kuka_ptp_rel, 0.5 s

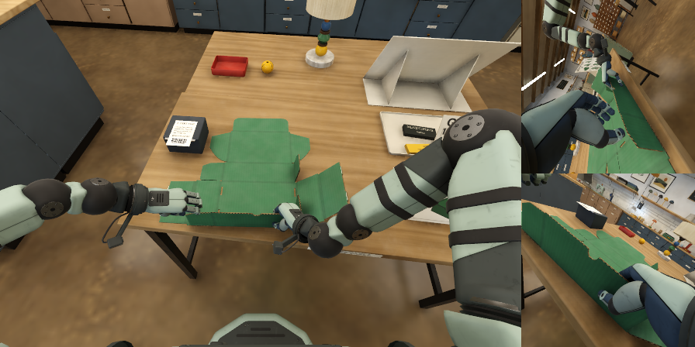R joints 104 20 28 127 -7 53 -29, 407 -41 31, 5 36 -93, 98 15 11, 0, tips 16 40 100, 16 48 104, 4 47 103, -10 46 102. L joints 93 76 68 122 25 -17 -132, 403 177 113, 27 -25 -93, -5 96 -27, 26, tips 13 -20 104, 17 -59 105, 3 -59 105, -11 -59 102. Torso joints 720. Base. Head 0 54. Camera 121 1 664, 59 0 -81, 0 -100 0

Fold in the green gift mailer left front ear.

R: PTP_REL {A1 0.00, A2 -0.02, A3 0.02, A4 0.06, A5 0.02, A6 0.09, A7 0.01}
L: PTP_REL {A1 -10.73, A2 -0.43, A3 -9.21, A4 -4.51, A5 -14.87, A6 -1.56, A7 -18.19}
L: GRIP(26.2)
